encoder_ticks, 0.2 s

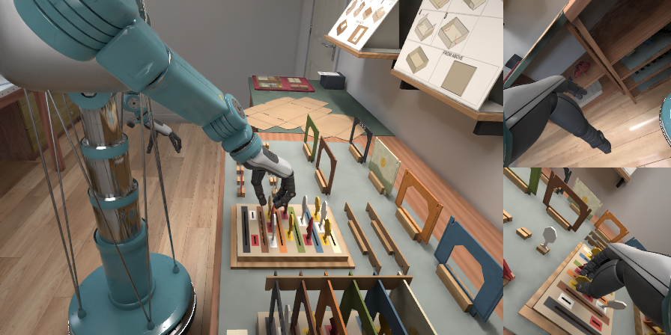R joints 30 61 -77 93 6 -35 86, 395 -362 915, 0 4 -100, 99 -14 0, 14, tips 15 33 125, 21 61 125, 4 61 125. L joints 15 36 -116 60 -49 -49 153, 144 310 718, -1 0 -100, -100 0 1, 96, tips 15 12 123, 21 -106 124, 4 -106 125. Torso joints 536. Base. Camera 211 -911 1317, 21 85 -49, 98 -21 5
2390,2743,1173,3111,2118,1646,3030,14,15,33,125,21,61,125,4,61,125,2220,2455,727,2735,1486,1486,3789,96,15,12,123,21,-106,124,4,-106,125,536,0,0,2048

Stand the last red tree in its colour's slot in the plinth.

2391,2744,1174,3112,2119,1645,3030,15,15,32,125,21,62,126,4,62,125,2220,2455,727,2734,1486,1486,3789,96,15,12,123,21,-106,124,4,-106,125,536,0,0,2048
